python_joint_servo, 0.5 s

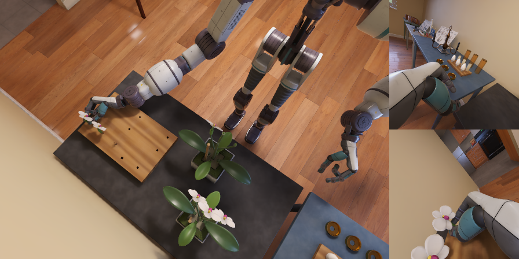R joints 20 13 17 66 -62 -20 155, 759 -604 73, 96 -2 -28, -3 -100 -3, 0, tips 21 44 153, 24 71 154, 9 54 81. L joints -45 36 7 130 -35 -41 144, 342 426 133, 74 -27 -62, -35 -94 -1, 12, tips 21 -35 153, 23 -81 155, 9 -54 93. Torso joints 567. Base. Camera 786 57 1147, -26 -19 -95, -59 81 0
right.servo_j([0.345, 0.222, 0.290, 1.156, -1.079, -0.351, 2.709])
right.gripper.move(0.000)
right.move_thumb(0.021, 0.044, 0.153)
right.move_index(0.024, 0.071, 0.154)
right.move_middle(0.009, 0.054, 0.081)
left.servo_j([-0.790, 0.633, 0.117, 2.265, -0.607, -0.721, 2.505])
left.gripper.move(0.012)
left.move_thumb(0.021, -0.035, 0.153)
left.move_index(0.023, -0.081, 0.155)
left.move_middle(0.009, -0.054, 0.093)
torso.move(0.567)
base.move(0.000, 0.000, 0.000)

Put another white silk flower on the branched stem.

right.servo_j([0.336, 0.235, 0.274, 1.189, -1.005, -0.374, 2.652])
right.move_thumb(0.023, 0.059, 0.148)
right.move_index(0.026, 0.057, 0.149)
right.move_middle(0.009, 0.056, 0.078)
